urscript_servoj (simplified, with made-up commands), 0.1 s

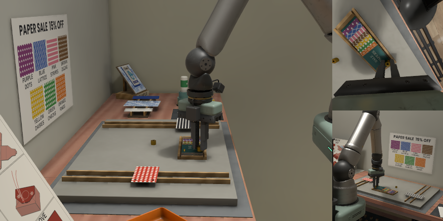R joints 3 32 14 120 -14 30 -36, 471 66 55, 0 0 -100, -84 54 0, 14. Torso joints 519. Base. Camera 490 1142 422, 6 -97 -24, -100 -6 -1
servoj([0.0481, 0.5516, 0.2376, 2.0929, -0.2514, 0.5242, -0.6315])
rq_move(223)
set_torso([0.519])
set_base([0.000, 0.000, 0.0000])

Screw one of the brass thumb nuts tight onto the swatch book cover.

servoj([-0.0529, 0.5457, 0.1187, 2.0899, -0.1270, 0.5138, -0.2778])
rq_move(234)
